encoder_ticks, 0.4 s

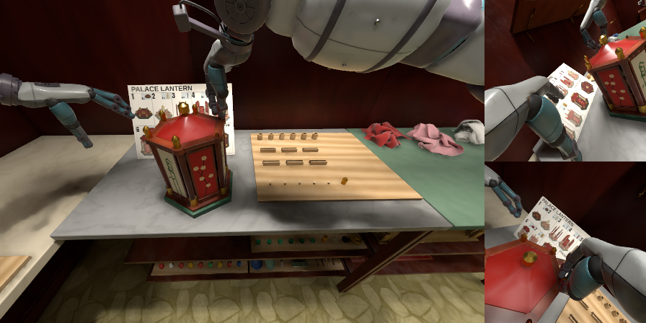R joints 142 33 -82 111 76 -80 61, 710 49 264, 0 3 -100, 94 34 1, 5, tips 21 44 153, 34 67 154, 9 71 155. L joints 113 82 -64 106 115 -50 -28, 725 395 206, 25 -24 -94, -66 66 -35, 119, tips 22 14 152, 30 -130 154, 6 -130 154. Torso joints 274. Base. Head -1 39. Camera 266 -2 434, 78 -2 -63, -2 -100 0
3661,2418,1114,3313,2911,1136,2746,5,21,44,153,34,67,154,9,71,155,3333,2982,1325,3255,3358,1483,1732,119,22,14,152,30,-130,154,6,-130,154,274,0,0,2048,2032,2489

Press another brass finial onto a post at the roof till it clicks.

3657,2419,1113,3315,2908,1137,2748,8,21,43,153,34,69,154,9,72,155,3332,2982,1325,3254,3358,1483,1732,119,22,14,152,30,-130,154,6,-130,154,274,0,0,2048,2032,2489
